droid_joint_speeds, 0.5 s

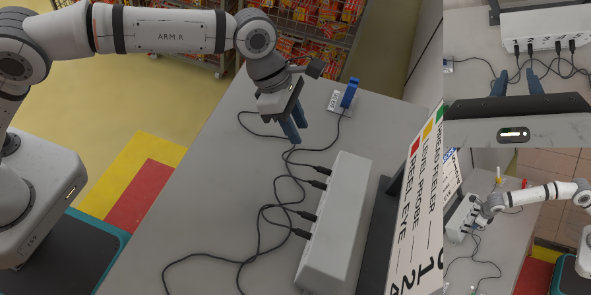R joints -29 34 62 -17 58 36, 717 305 173, 51 0 -86, -2 -100 -1, 34. Torso joints 343. Base. Camera 755 -172 709, -24 56 -80, 92 40 0

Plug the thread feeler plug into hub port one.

[0.00, -0.01, 0.01, 0.00, 0.00, 0.00, 0.69, 0.000, 0.000, 0.000, 0.000]
